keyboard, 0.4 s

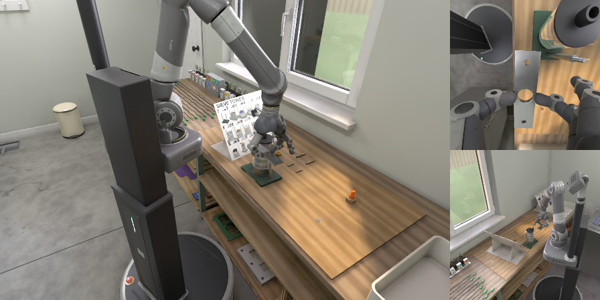R 160 555 855, 1 100 0, 88 -1 48, 31, tips 0 -28 159, 30 95 176, 0 27 160, -30 100 174. Base. Camera 780, 0 53 85, 100 0 0

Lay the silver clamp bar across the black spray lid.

> d5 r44 w93 q1 x15 ring 0 -3 1
